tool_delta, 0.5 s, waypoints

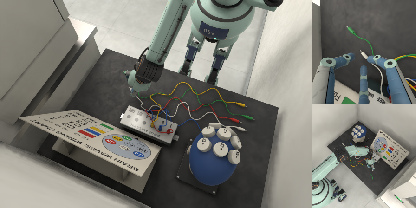R -100 773 448, -30 91 27, 67 41 -62, 31, tips 0 -33 147, 16 9 146, -16 9 146. Base. Camera 839, -1 91 42, 100 1 0

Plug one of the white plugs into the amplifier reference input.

R495499552500510522501t500500500i501501501m500501500 B500500500
